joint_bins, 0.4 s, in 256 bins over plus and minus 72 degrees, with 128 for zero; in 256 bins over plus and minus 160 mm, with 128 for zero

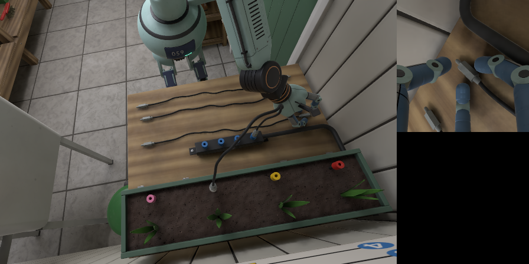R joints -14 37 94 75 36 48, 551 300 805, 23 67 -70, -4 -71 -70, 31, tips 0 -24 147, 21 12 147, -21 12 146. Torso joints 161. Base. Camera 747 -68 1353, -40 4 -92, 28 96 -8

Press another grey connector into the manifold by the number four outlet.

128 129 127 128 128 128 54 128 131 127 126 127 128 130 127 128 128 128 128 128
